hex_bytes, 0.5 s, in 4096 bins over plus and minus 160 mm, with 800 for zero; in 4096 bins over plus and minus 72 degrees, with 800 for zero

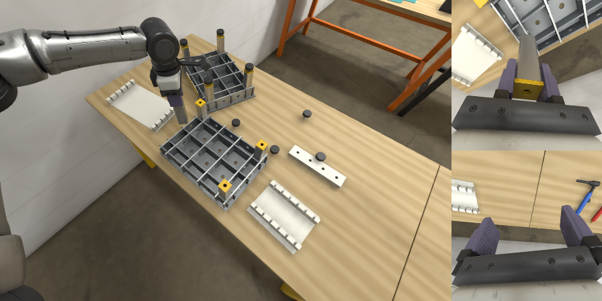R 539 398 53, 0 100 0, 92 0 -39, 94. L -150 434 433, 0 100 0, 10 0 -99, 32. Base. Head 23 60. Camera 708, 0 87 50, 100 0 0

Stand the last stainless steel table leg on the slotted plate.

800800800800800800000800800800800800800FFF7A36D08DD800800
